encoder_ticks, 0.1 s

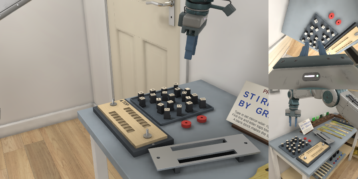R joints -6 57 -10 49 17 79 40, 729 56 172, -7 14 -99, -69 -73 -5, 30. Torso joints 481. Base. Camera 283 -721 440, 30 87 -39, 94 -34 -5
1979,2692,1935,2607,2236,2948,2499,30,481,0,0,2048

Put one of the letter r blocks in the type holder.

1982,2737,1956,2586,2194,2903,2344,24,481,0,0,2048
